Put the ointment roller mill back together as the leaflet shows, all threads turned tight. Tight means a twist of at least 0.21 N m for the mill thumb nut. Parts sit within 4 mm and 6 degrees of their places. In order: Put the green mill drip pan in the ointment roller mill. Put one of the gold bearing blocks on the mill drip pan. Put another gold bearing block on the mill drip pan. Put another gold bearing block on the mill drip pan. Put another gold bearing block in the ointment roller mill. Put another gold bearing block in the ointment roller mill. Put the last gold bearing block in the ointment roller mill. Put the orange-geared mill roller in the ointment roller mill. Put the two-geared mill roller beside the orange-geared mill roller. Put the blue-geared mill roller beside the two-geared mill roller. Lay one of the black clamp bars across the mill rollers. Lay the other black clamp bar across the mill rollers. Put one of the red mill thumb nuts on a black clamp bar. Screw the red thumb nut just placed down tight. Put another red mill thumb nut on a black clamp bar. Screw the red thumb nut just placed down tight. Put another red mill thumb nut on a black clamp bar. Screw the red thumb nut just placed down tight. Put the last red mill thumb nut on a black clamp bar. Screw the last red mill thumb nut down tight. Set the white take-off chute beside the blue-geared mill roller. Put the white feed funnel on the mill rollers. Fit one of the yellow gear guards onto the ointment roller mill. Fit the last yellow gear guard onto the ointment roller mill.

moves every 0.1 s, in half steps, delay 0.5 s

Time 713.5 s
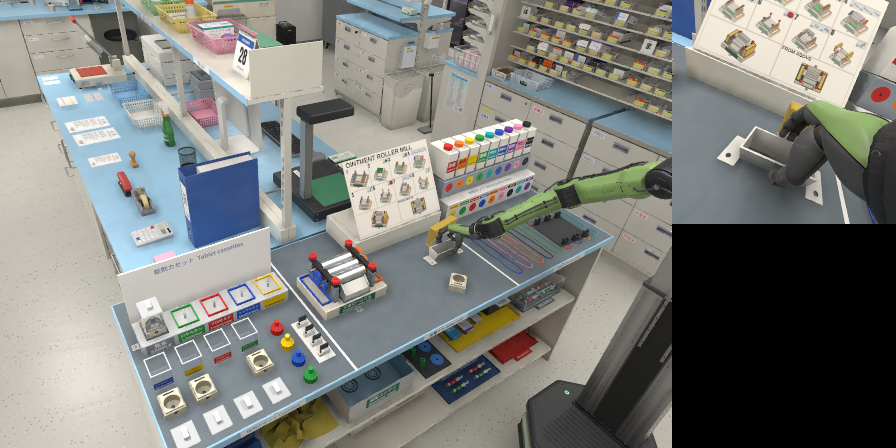C536 R624790627468595502446481582055t515512624i524581625m506581625r490541566e719716615

Rt500504500i500495500m500495500
Rt500499500i499500500m500496500
Rm500496500
Rt500503500i500498500m500499500
Rt501512499i500494499m500498499r500500498
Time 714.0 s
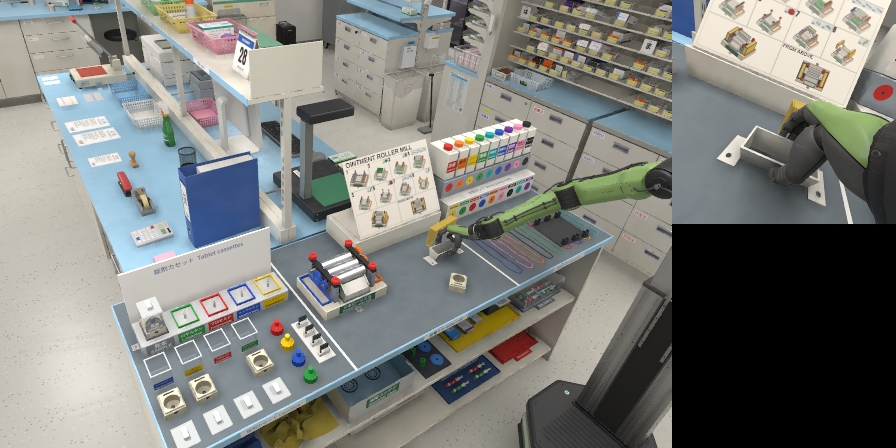C536 R624791627468595501447481582047t515516624i524578625m506577625r490541566e719717614

Rt501519497i500491499m500495498r500500497
Rt501518497m500493498
Rt501518497i499490499m500492498r500500497
Rm500491498r500500497
hold
Ri499491498m500492498r500500497
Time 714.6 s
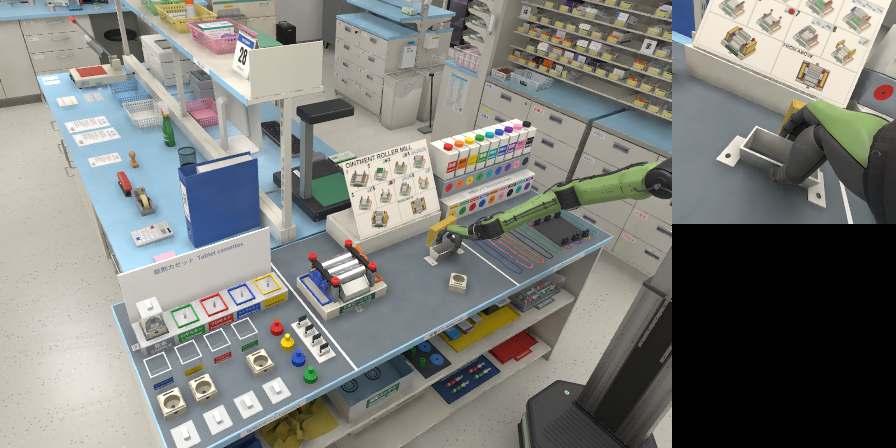C536 R624791627468595501447481582043t515517624i524576625m506574625r490541565e719717614

hold
R500496500
R500486500502500502500r500501497
R500470500504500504500
R502452498504500506500
R502438498506500508500r500501499
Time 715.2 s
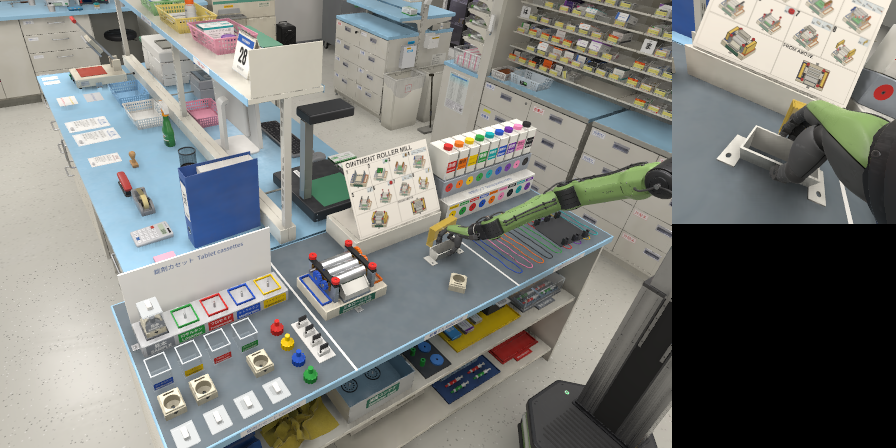C536 R624791627468595501447481582041t515518624i523575626m506574625r490541561e719717614

R496424492508500510500
R484420484508500512500
R459430469506500508500
R437444456502500504500
R425452448
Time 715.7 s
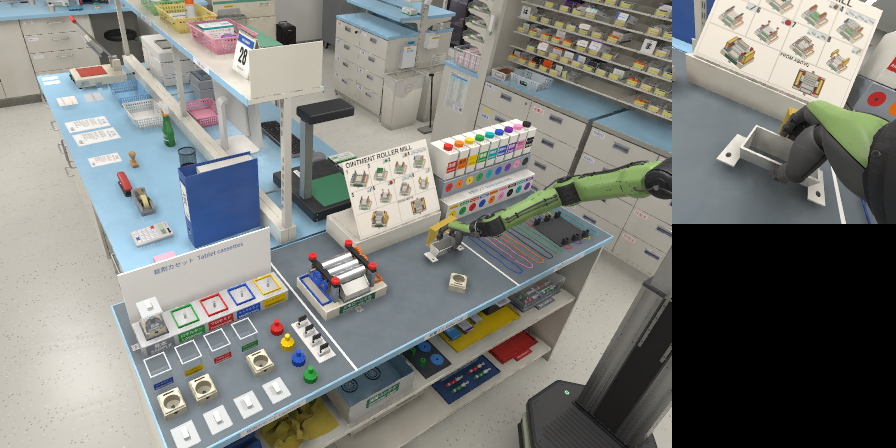C536 R624785627466594503447478582041t515518624i523575625m506574625r490542557e720713618

R423452450
R423450452498500496500
R425450452498500492500
R423450450496496490500
R425452450494494488500
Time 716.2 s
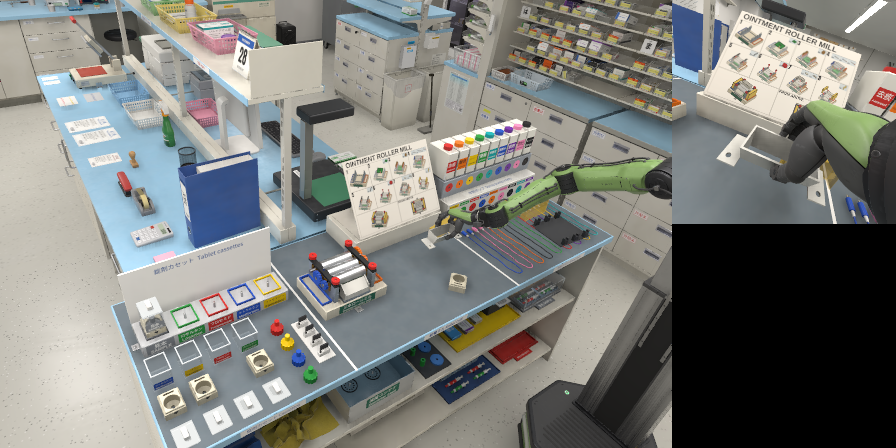C536 R614765620458591508449469581041t515518624i523575625m506574625r490542556e713709617

R437456456494492490500
R453464465494492492500
R475480481t503518496r500501499
R492492494
R500498500
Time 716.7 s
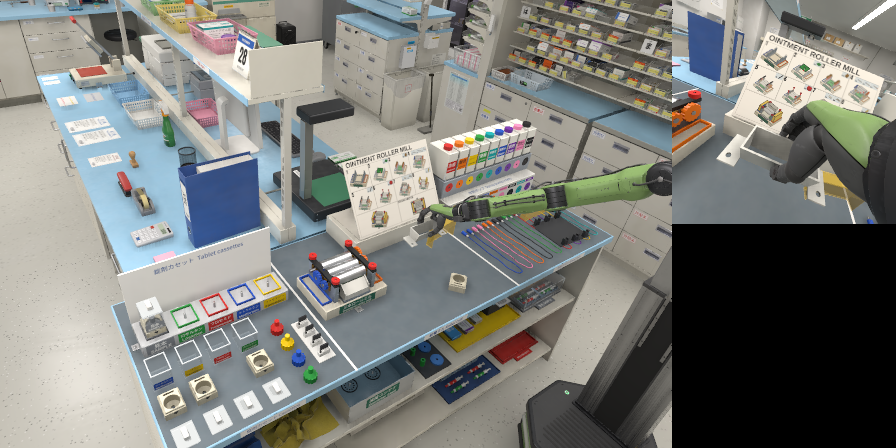C536 R595754608464593506447474581041t515518624i523575625m506574625r490542556e699713601

hold
hold
B506500499
B516500498
Rt500517497 B527500496
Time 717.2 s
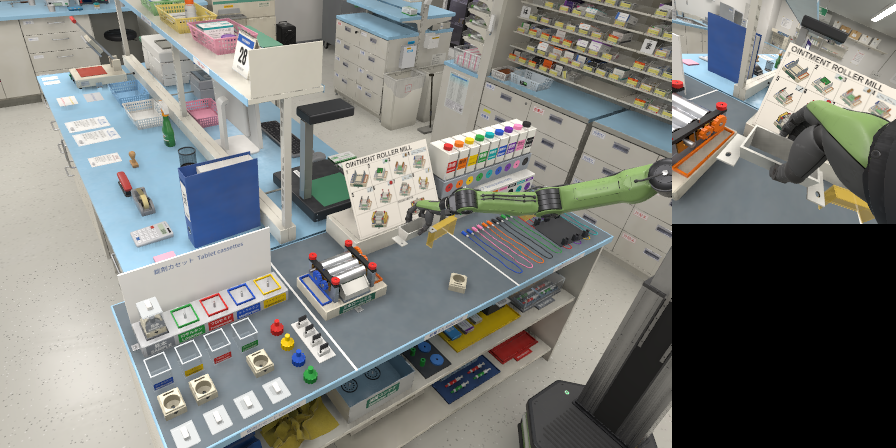C536 R585747600469595500442481579041t516518624i523575625m506574625r490543556e688710589

B538500494
B548500492
B555499491
B561499490
B565499491
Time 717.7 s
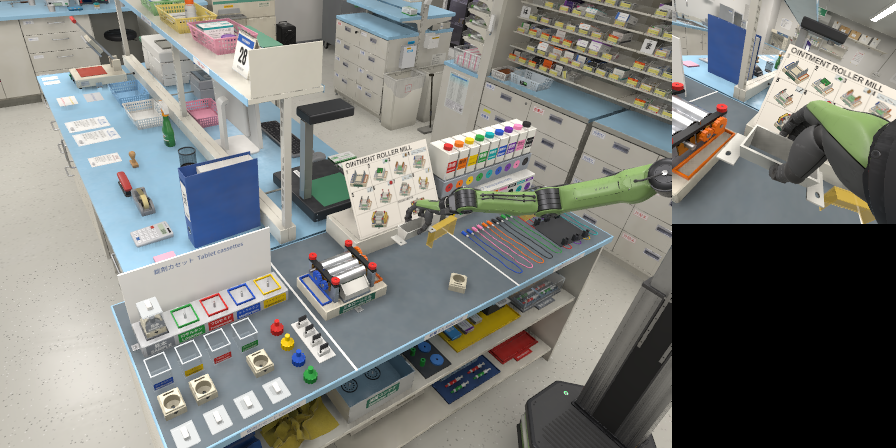C536 R583747600469595500442481579041t516518624i523575625m506574625r490543555e686710588

B568500491
B568499490
B567499489
B562499491
B557500493
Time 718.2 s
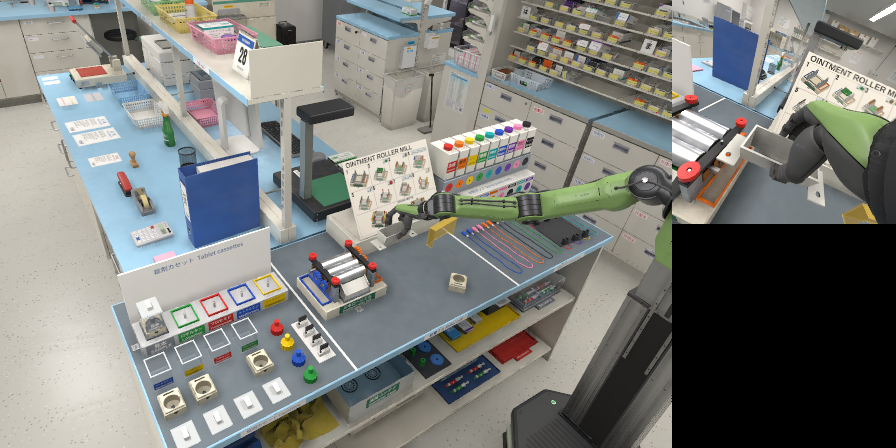C536 R563747592469595501445481581041t515518624i523575625m506574625r490543555e666710578

B550500493
B541500493
B531500494
B520500497
B509500499
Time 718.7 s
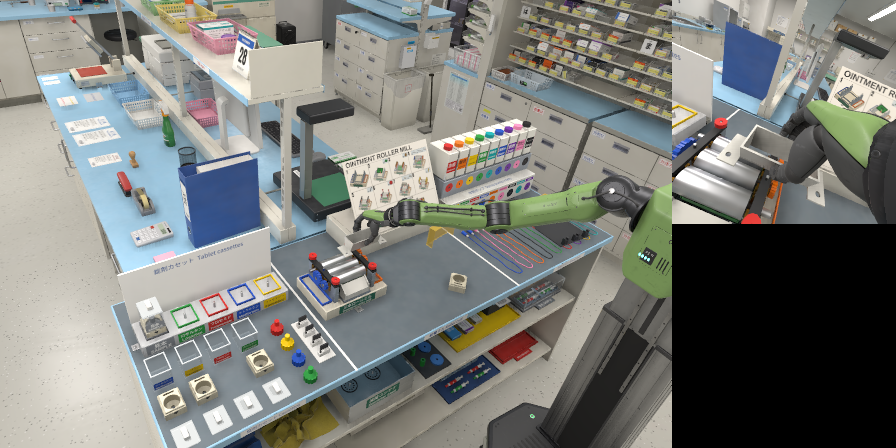C536 R532747580469595503448481583041t515518624i523575625m506574625r490543555e633710561

hold
hold
B500500500
hold
hold
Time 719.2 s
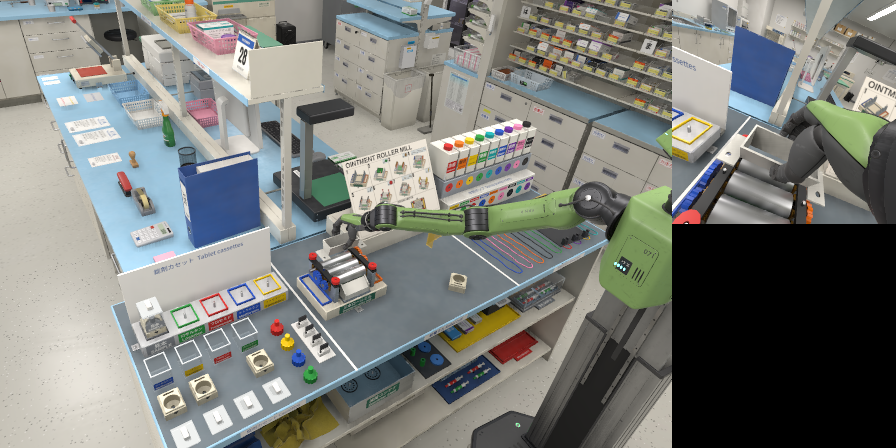C536 R518748576470595503449481584041t515518624i523575625m506574625r490543555e622710556

hold
hold
R500508500500498498500
R494520499498498496500
R494532497
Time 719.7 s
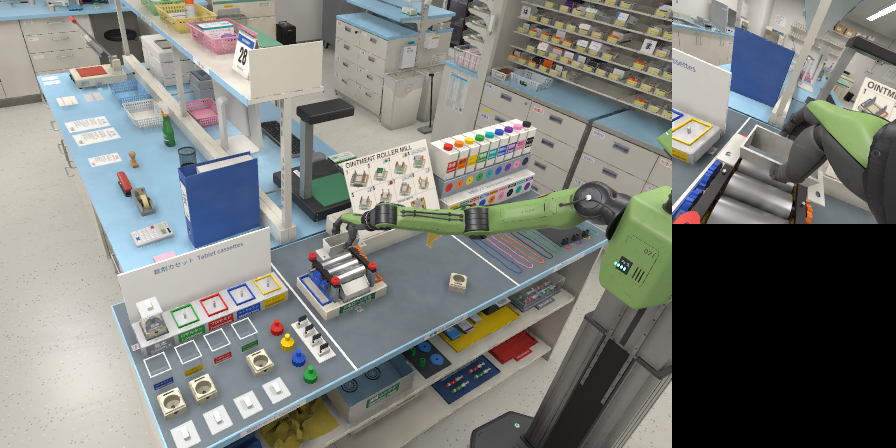C536 R519747576469595503449481584041t515518624i523575625m506574625r490543555e621710556

R498536498498498498500
R502530500498498500500
R502522500
hold
R500504500500500500500
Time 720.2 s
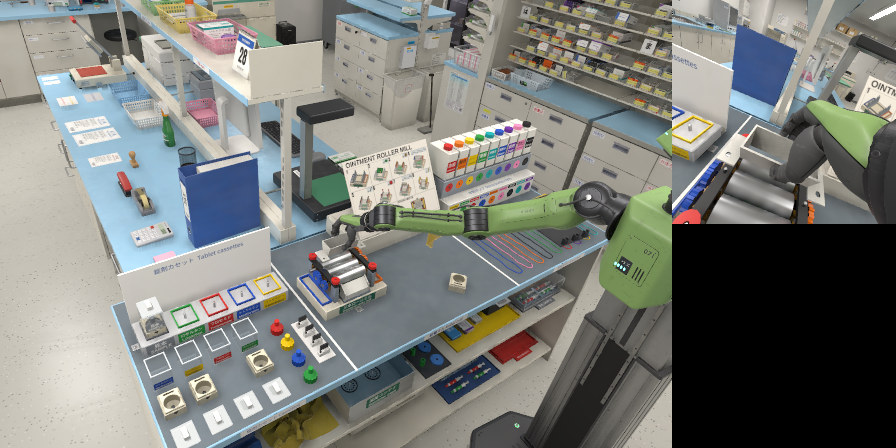C536 R518749576471596502448482584041t515518624i523575625m506574625r490543555e620710555

hold
hold
hold
R502498500
hold
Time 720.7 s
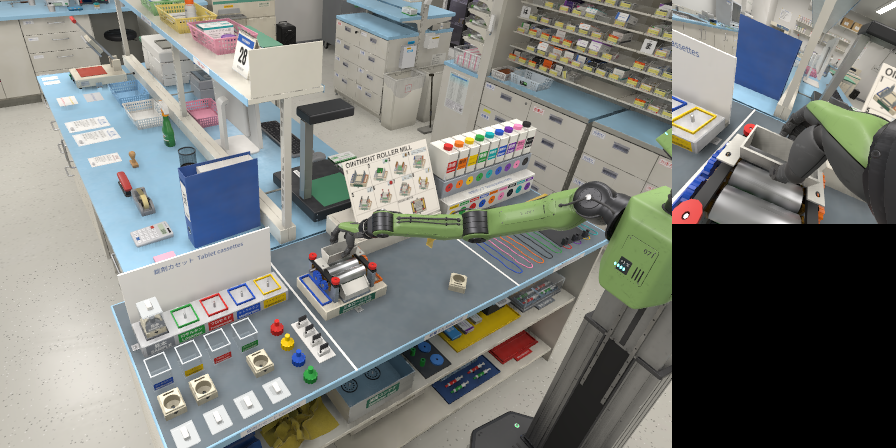C536 R518756576471596500447484583041t515518624i523575625m506574625r490543555e620711553

R502500500
hold
hold
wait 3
R500500500
R500502500
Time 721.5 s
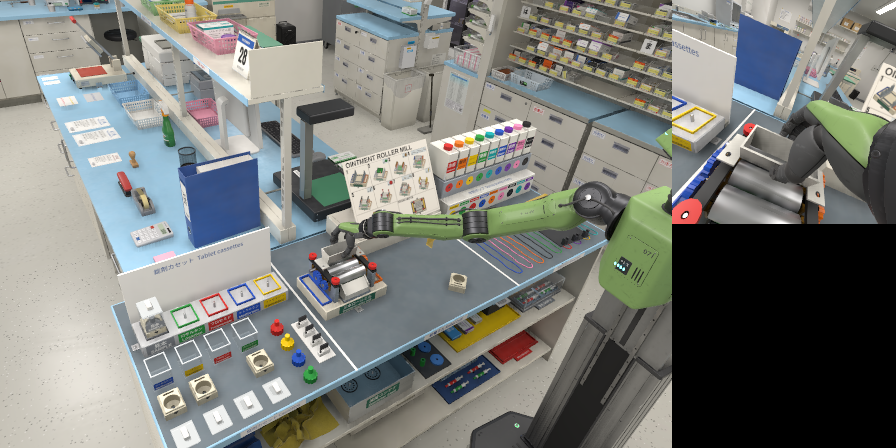C536 R518757576471596500447484583041t515518624i523575625m506574625r490543555e620711553

R500504498e500506500
R500506498e500510500
R500508498e500510500
R500508500e500508500
R500508500e500510500
R502510500e500510500
R502514500e502510500
R500514500e502510502
R500508500t502518497e500508500
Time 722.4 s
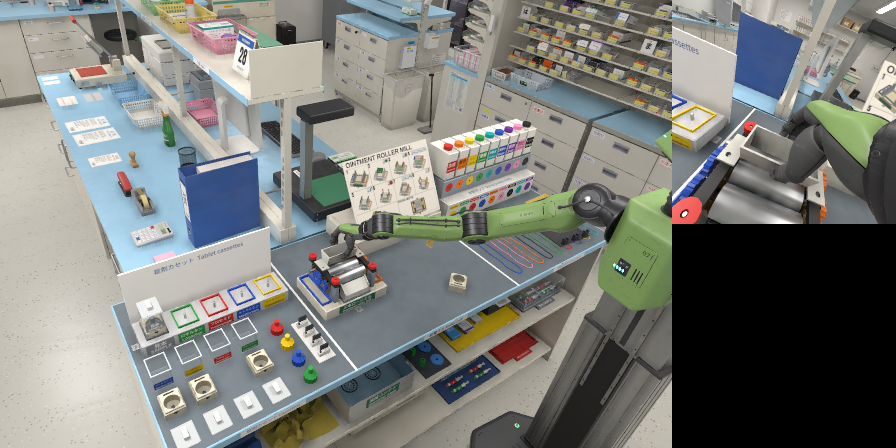C536 R518758576471596500447484583041t515518624i523575625m506574625r490543555e620713553

hold
hold
R500502498
R500502500
hold
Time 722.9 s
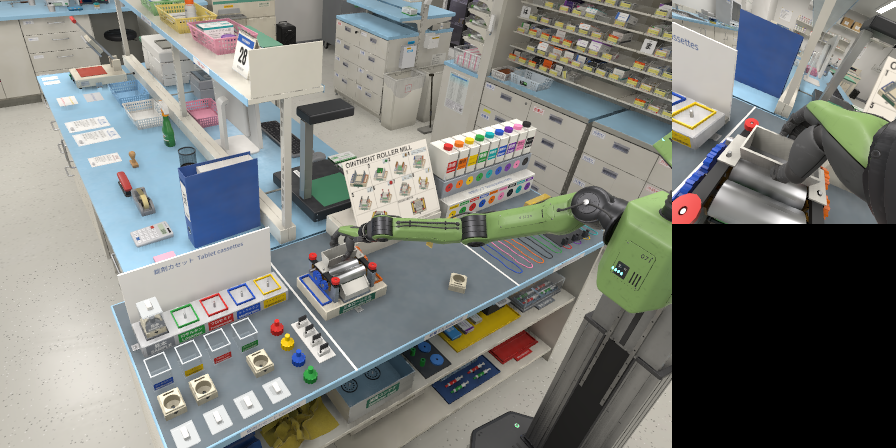C536 R518761576471596500447484583041t515518624i523575625m506574625r490543555e620715553

hold
Rt502509499i500496500m499496500
Rt500499500i500499500m500499500
Rt500498500i500501500m500501500
Rt500497500i500502500m500502500
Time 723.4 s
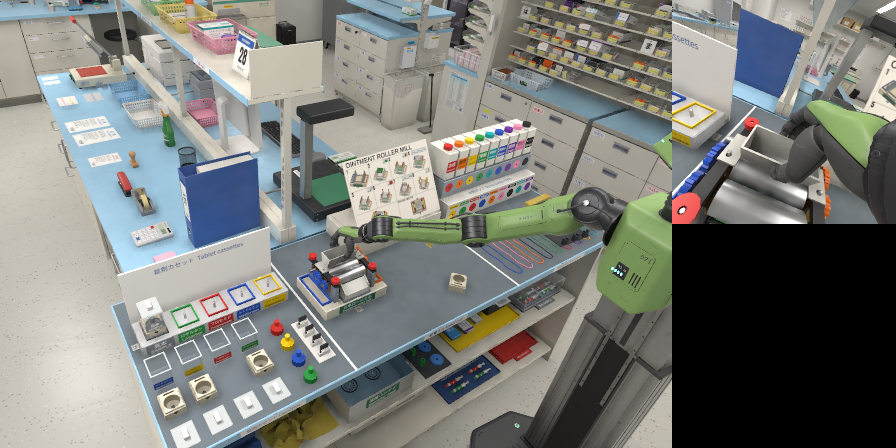C536 R518761576471596500447484583041t515519624i523575625m507574625r490543555e620715553

Rt500497500i500504500m500504500
Rt500493500i500508500m500508500r500499502
Rt500494500i500505500r500499505
Ri500503500r500499505
Rt501499500r500499505
Rr500499505
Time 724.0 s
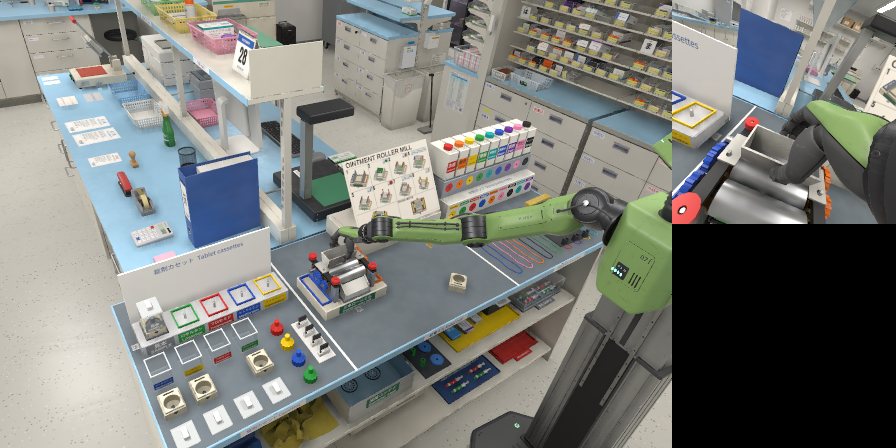C536 R518761576471596500447484583047t515516624i524578625m506576625r490543555e620715553

Rr500499504
Rr500499504
Rr500499502
hold
hold
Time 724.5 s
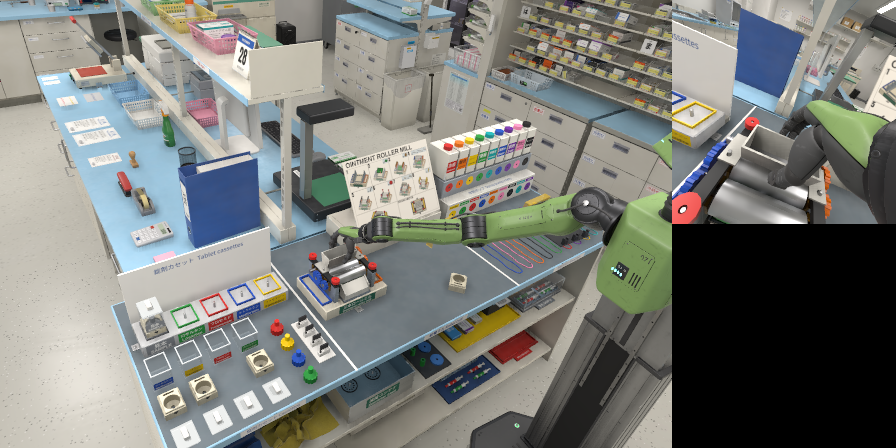C536 R518761576471596500447484583058t515510624i524583625m506583625r490542562e620715553

R504486500502500500500
R508468499504502500500t500505500i500496500m500496500
R512450499506504501500i500495500m500495500
R512442499506504501500t500505500i500495500m500495500
R506460499t500501500i500499500m500499500
Rt500505500i500498500m500498500r500500499
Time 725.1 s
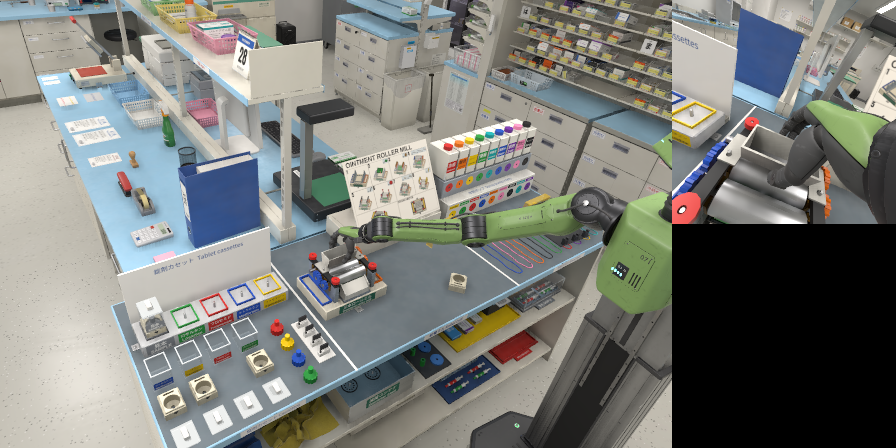C536 R518760576471596501447483583058t515510624i524583625m506583625r490540566e621715553

Rt500502500m500498500r500500501
Rt500505500i500497500m500497500r500500499
R502498500t500501500i500499500m500499500r500500501
R502490500t499500500
R500476500e498480500
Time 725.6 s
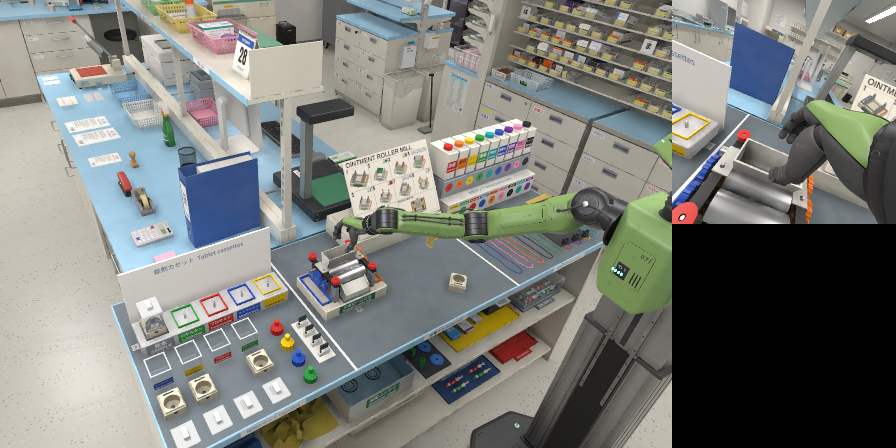C536 R520750576470595505449480584049t515515624i524578625m506579625r490540566e622714557

R500462500t500499500e498462498
R502450500e500452500
R502442500e498452500
R502444500e498452500
R500452500e498454500
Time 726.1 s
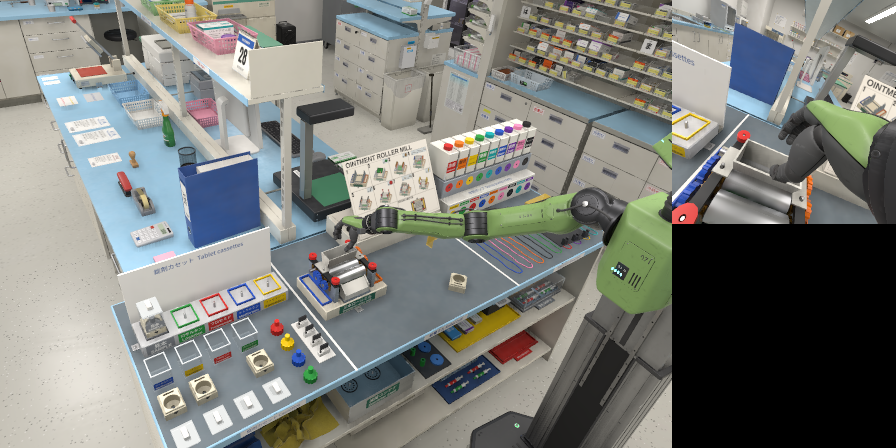C536 R520749576471595505449480584043t515518624i524576625m506576625r490540566e622714557

R500456500e500456498
R500454500e500454500
R502456500e500456500
R502464500e500458498
R502478500e500472498
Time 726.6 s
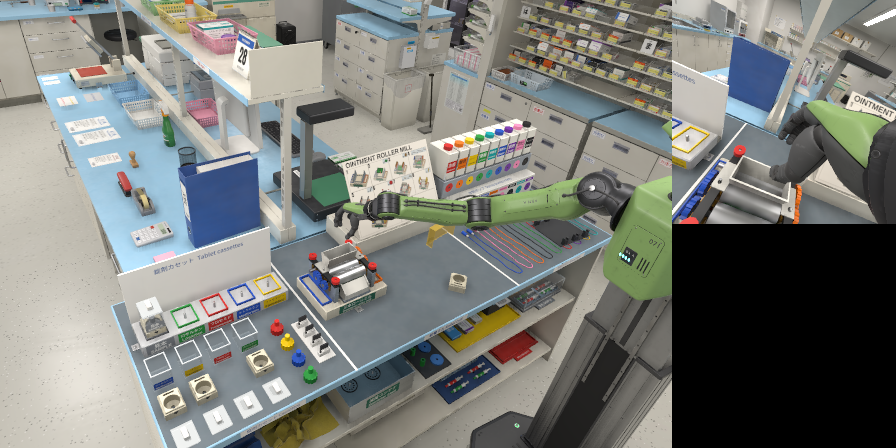C536 R520734576470595505449480584044t515518624i524576625m506576625r490540566e622700557

hold
hold
hold
R500498500500500500500
hold
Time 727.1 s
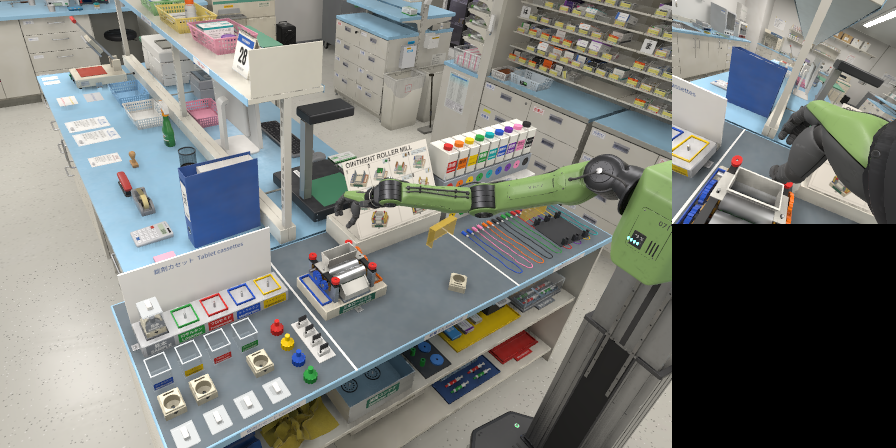C536 R520724576470595505449480584044t515518624i524576625m506576625r490540566e622690557

B504500496
B515500483
R498500498 B530499464
R492504499 B542498449
R490506502 B547498444
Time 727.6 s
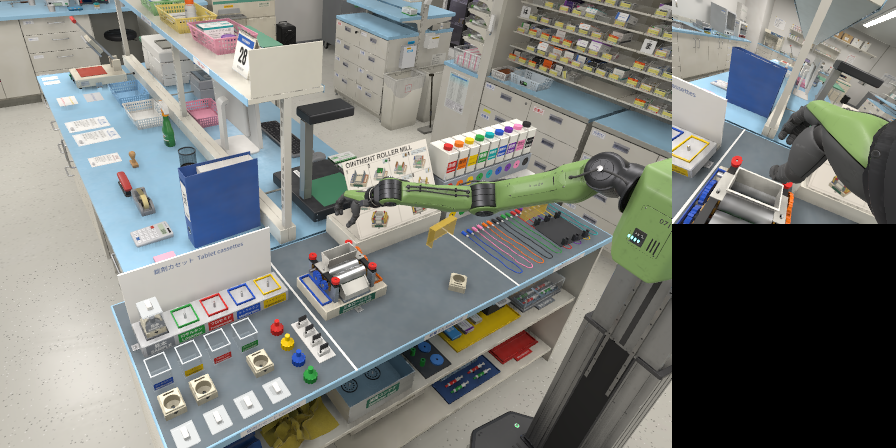C536 R520724576471595505449480584044t515518624i524576625m506576625r490540566e622689557

B545498449
B534499460
R508496500 B518499478
hold
R509492497
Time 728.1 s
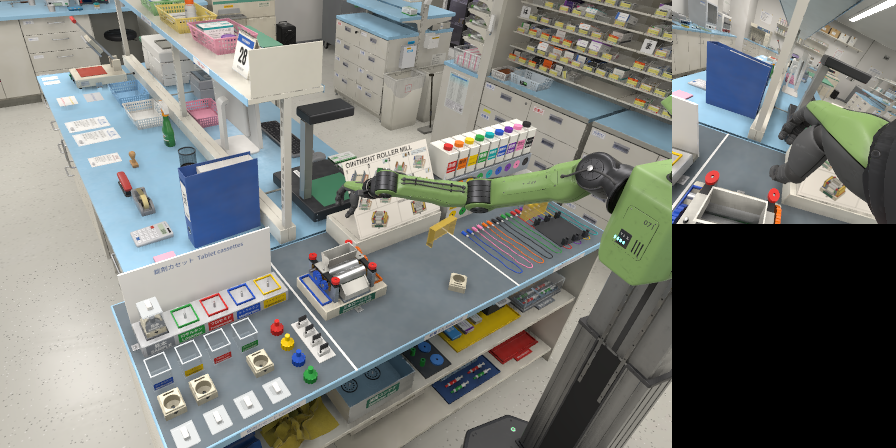C536 R519724594472595509461480590044t515518624i524576625m506576625r490540566e617689562

R505494496
hold
hold
hold
hold
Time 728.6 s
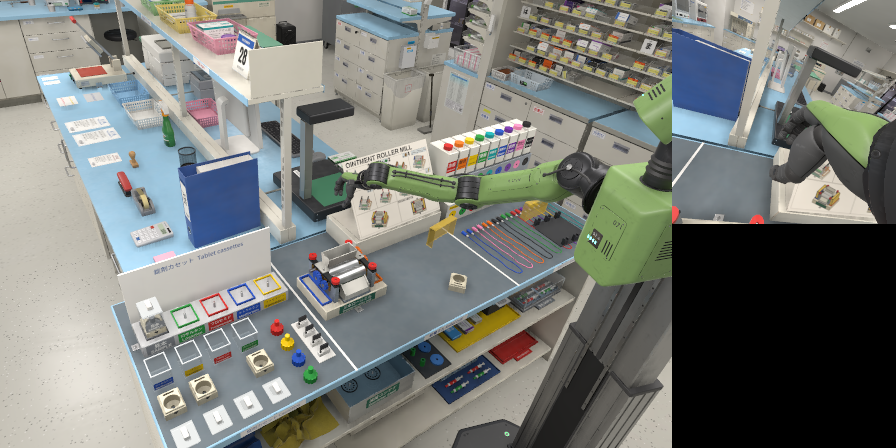C536 R519725606472595511468480593044t515518624i524576625m506576625r490540566e615689566

hold
hold
hold
R517512507503504497500
R541524516506506494500
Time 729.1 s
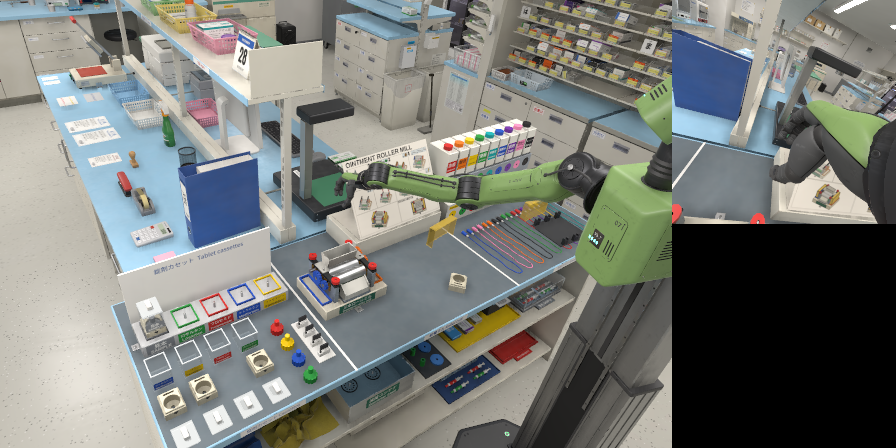C536 R519725605472595511467480592044t515518624i524576625m506576625r490540566e615689566

R564534527509508490500
R579540533511510490500
R584544537512510492500
R584544537513508494500
R582544538515506493500
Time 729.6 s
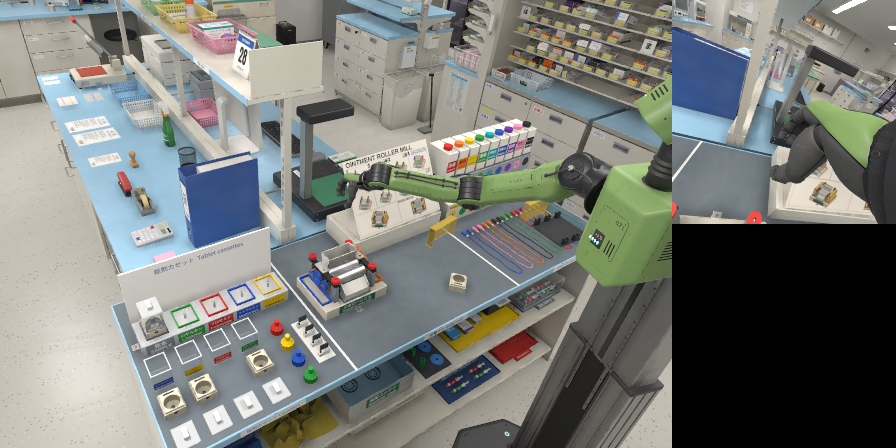C536 R523727606475596513469479593044t515518624i524576625m506576625r490540566e618690568

R585542539515502493500
R585540541513500496500
R585540541512498498500
R585540541509494497500
R585542541507490496500
